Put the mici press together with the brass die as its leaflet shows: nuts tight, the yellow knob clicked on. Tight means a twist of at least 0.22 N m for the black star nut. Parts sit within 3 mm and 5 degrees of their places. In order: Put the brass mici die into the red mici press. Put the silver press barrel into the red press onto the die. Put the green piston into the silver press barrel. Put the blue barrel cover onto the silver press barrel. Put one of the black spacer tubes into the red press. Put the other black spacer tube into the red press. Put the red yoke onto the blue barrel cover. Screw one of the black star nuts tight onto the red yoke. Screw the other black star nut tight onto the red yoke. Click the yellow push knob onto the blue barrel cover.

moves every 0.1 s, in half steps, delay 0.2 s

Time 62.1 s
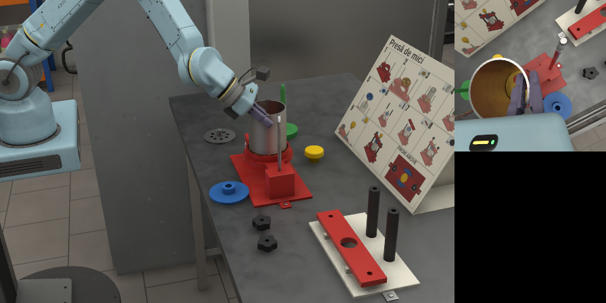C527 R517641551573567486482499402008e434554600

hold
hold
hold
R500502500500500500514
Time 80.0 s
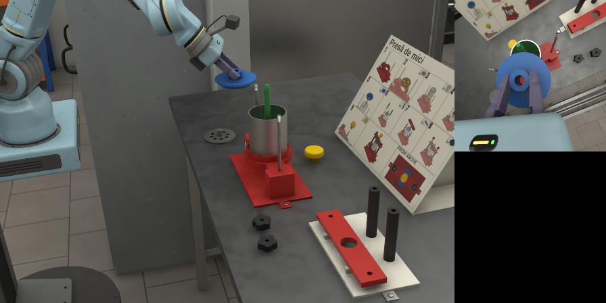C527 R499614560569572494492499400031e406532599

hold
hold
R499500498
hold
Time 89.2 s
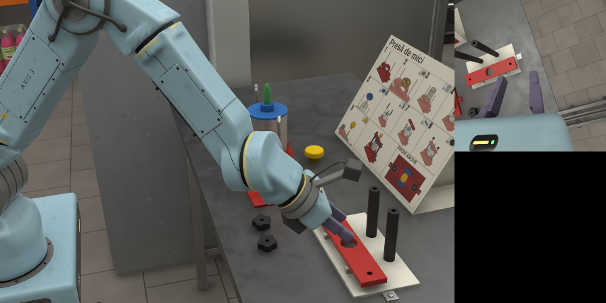C527 R540636441570571506509500400040e451543461

R534538592499478498500
R536538591500480500500
R537536592502480499500
R536534591502478499500
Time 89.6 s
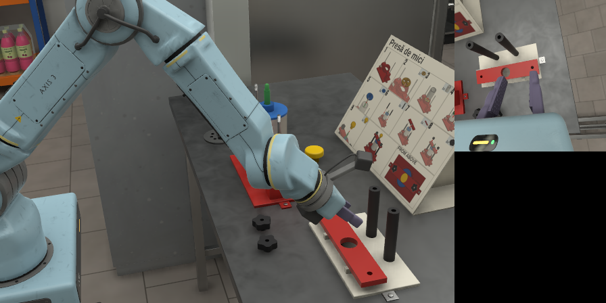C527 R548644461569570517525499403040e459550468

R533536590502478499500
R530534580500482497500
R525526566500484497500
R518518547502488499500
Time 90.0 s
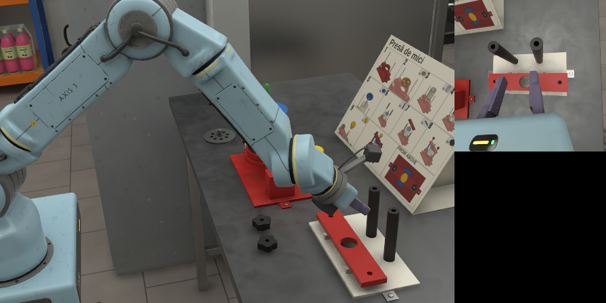C527 R556652481566570529540500408040e467558474

R510510523
R503502508500498500500
hold
hold
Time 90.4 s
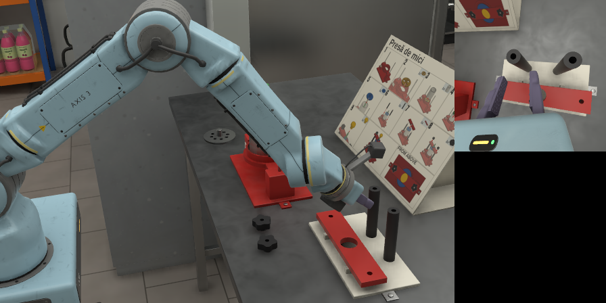C527 R559656489564569533546500411040e469562475

R500500500
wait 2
R509518506
R520534513
R528544517
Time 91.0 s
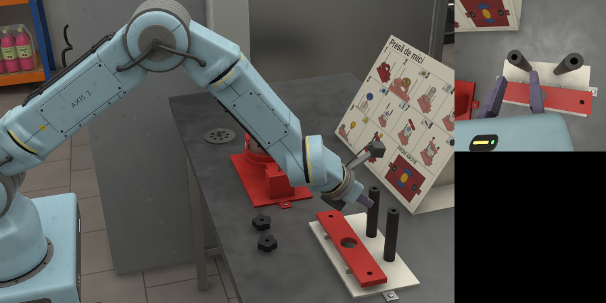C527 R559656489564569534546500411040e470563475

R526542518
R520534517
R512524513
R505510506
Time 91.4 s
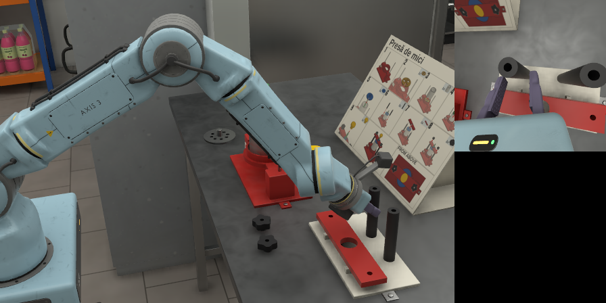C527 R565665493564569533546500411040e476571478

hold
R500500500
R500500500500500500460
hold
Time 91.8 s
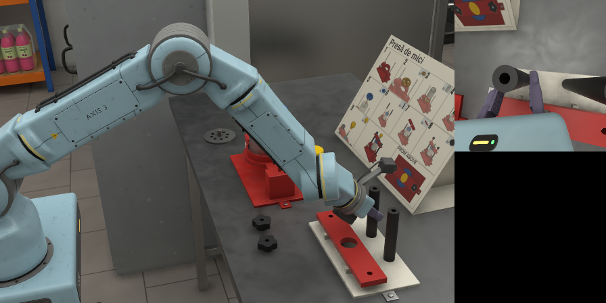C527 R566667494564569533546500411040e476573478

hold
hold
hold
hold
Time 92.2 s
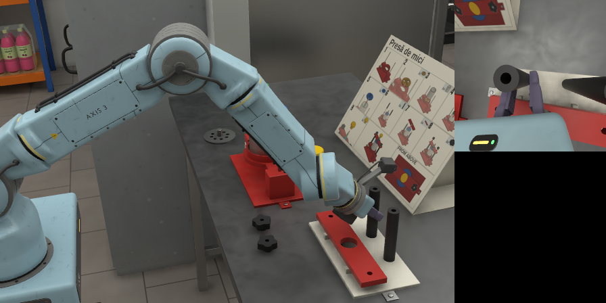C527 R566667494564569533546500411021e476573478

hold
hold
R500478500
R500450500
R497422500
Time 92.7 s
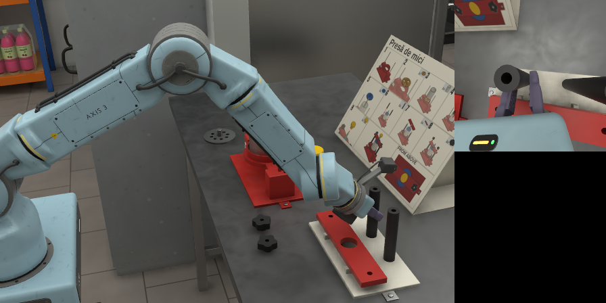C527 R566666495564569534546500411020e476572478

R493412500
R476420508500502500500
R456440518500504500500
R435456527500506500500
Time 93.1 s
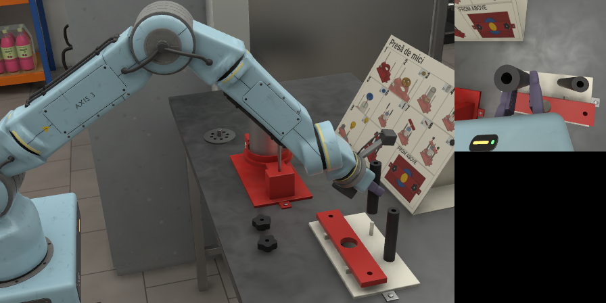C527 R563648495564569533546500411020e468560478

R417462533500508500500
R409464539498508501500
R407464543500508503500
R410464543501508502500
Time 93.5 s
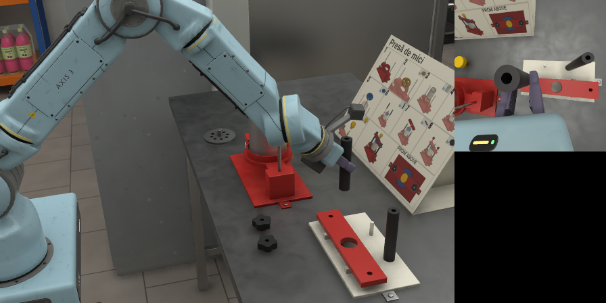C527 R546639502566569530541500409020e455546485

R411464548500510500500
R413464554498510501500
R418464557498508501500
R427466556500508500500
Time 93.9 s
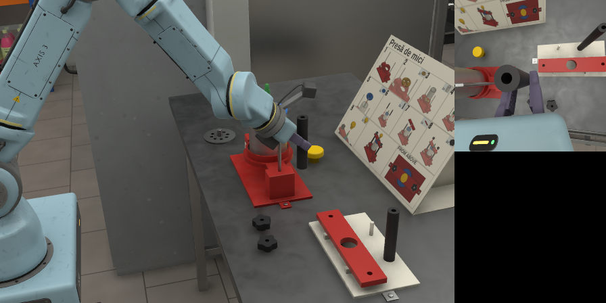C527 R527631512568569525535500406020e437535496

R437472555500508500500
R447476555500506500500
R452476559500506500500
R457476560500506500500
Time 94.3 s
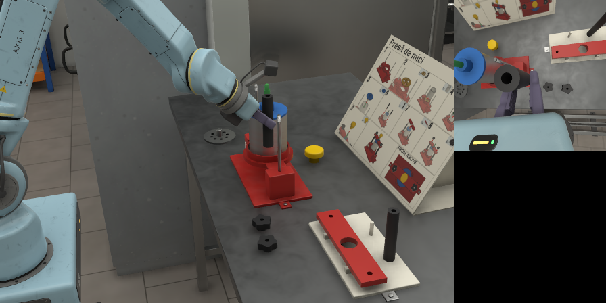C527 R513624524569569522530501404020e421530505

R462480566500508500500
R467480575500508500500
R471480585498508501500
R479480591498508501500
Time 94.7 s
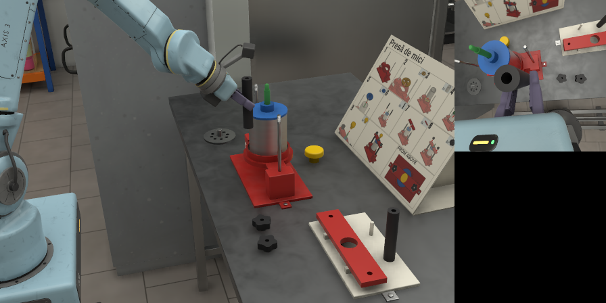C527 R504619539570569518524501403020e408530515

R486482604500508500500
R494486608500508500500
R501488604500510500500e502528546
R507490602500508500500e519528536
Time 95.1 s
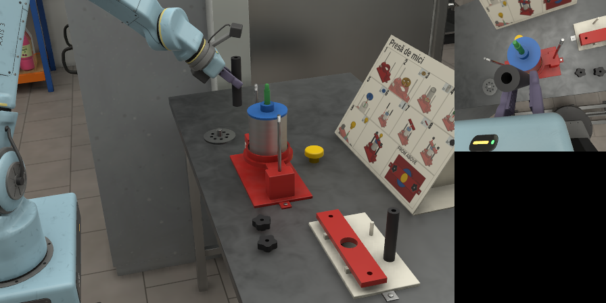C527 R501616560570570513518500402020e401536527

R512492592499508498500e529526528
R509494566e526520518
R507494540502502499500e519512508
R504498522e515506504
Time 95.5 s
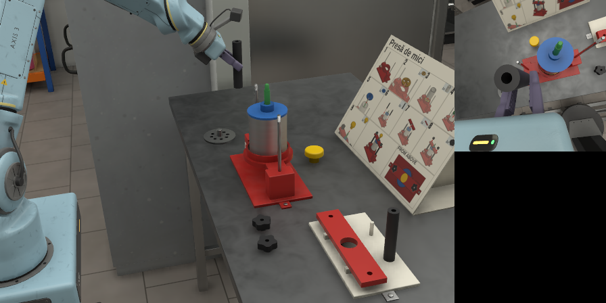C527 R503614579571569508512499401020e406541533

R502500513e511502502
R500500507e509500498
R501498504500502500500e508500497
Re503500498
